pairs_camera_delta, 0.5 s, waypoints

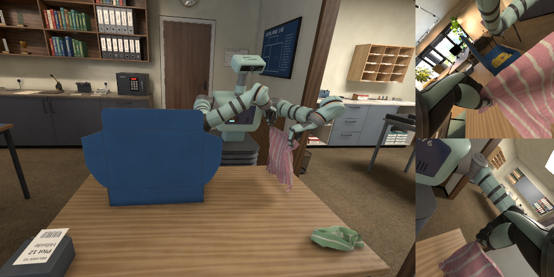R 315 -74 1013, 8 90 42, 84 -28 45, 0, tips 11 39 103, 19 41 105, 3 37 103. L 346 24 820, -19 89 42, 96 8 27, 0, tips 11 -37 105, 18 -40 105, 3 -40 106. Base. Camera 566, 5 -94 -35

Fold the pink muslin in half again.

R: position x=+16 y=+8 z=+13 rotation rx=+0.0 ry=-0.6 rz=+0.0 thumb thumb_x=+5 thumb_y=+19 thumb_z=-10 index index_x=-3 index_y=-17 index_z=-9 middle middle_x=+1 middle_y=-4 middle_z=-2 | L: position x=+17 y=-11 z=-2 rotation rx=-7.1 ry=+3.6 rz=+1.2 thumb thumb_x=+5 thumb_y=-26 thumb_z=-13 index index_x=-4 index_y=+17 index_z=-9 middle middle_x=+1 middle_y=+10 middle_z=-6 | base forward=+0 left=+0 turn_left=+0.0
